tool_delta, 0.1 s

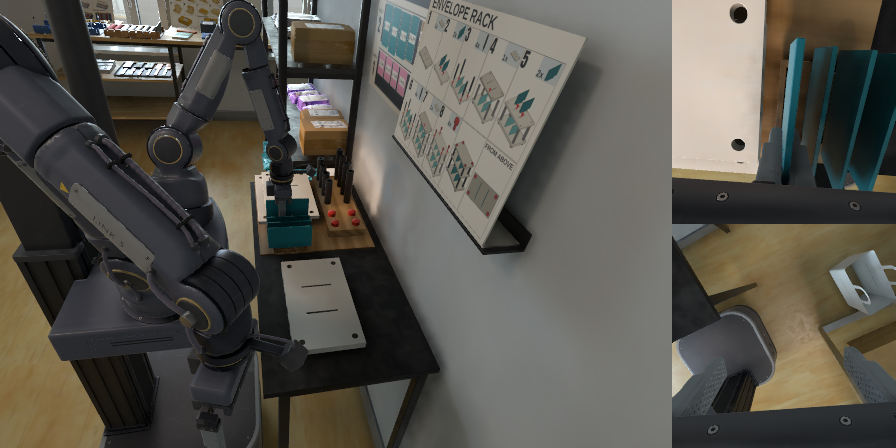R -99 531 286, 0 100 0, -14 0 -99, 110. L -108 687 972, 1 100 1, 21 0 -98, 3. Base. Camera 772, 5 59 81, 100 -9 0

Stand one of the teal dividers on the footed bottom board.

R500500500 L500500456500500500497 B500500500
